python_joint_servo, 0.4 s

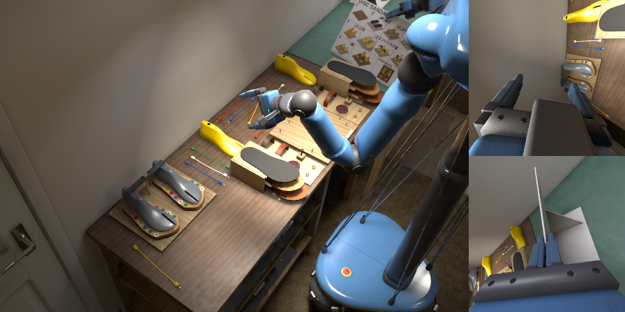R joints 68 47 34 54 -77 129, 474 -735 1072, 78 16 -61, -22 -83 -51, 7. L joints 40 11 137 32 -99 -125, 494 412 1285, 82 0 -57, -55 26 -79, 94. Torso joints 845. Base. Camera -113 1316 2285, 40 -54 -75, -80 -60 0
right.servo_j([1.193, 0.820, 0.601, 0.935, -1.344, 2.245])
right.gripper.move(0.007)
left.servo_j([0.699, 0.191, 2.398, 0.561, -1.728, -2.180])
left.gripper.move(0.094)
torso.move(0.845)
base.move(0.000, 0.000, 0.000)

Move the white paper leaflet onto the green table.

right.servo_j([1.189, 0.821, 0.593, 0.928, -1.334, 2.240])
right.gripper.move(0.030)
left.servo_j([0.694, 0.192, 2.398, 0.557, -1.729, -2.178])
